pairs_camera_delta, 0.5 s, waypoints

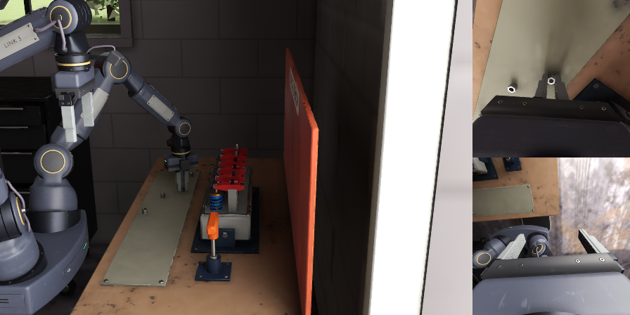R -321 -61 1145, 0 95 31, -4 31 -95, 110. L -192 105 1980, 1 95 31, 91 -14 40, 14. Base. Camera 738, -1 -95 -32

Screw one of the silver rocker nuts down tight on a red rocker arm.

R: position x=+0 y=+0 z=+0 rotation rx=+0.0 ry=+0.0 rz=-0.1 | L: position x=+28 y=-94 z=-59 rotation rx=+0.0 ry=-10.2 rz=-3.1 grip=-14 | base forward=+0 left=+0 turn_left=+0.0
